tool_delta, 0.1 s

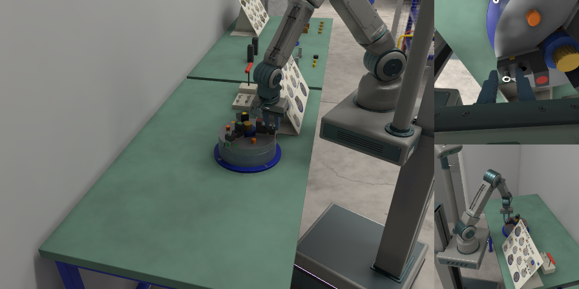R 166 704 1184, 14 96 26, -88 0 47, 26. Base. Camera 1679, -2 55 84, 100 4 0

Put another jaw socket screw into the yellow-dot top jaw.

R498500493 B500500500
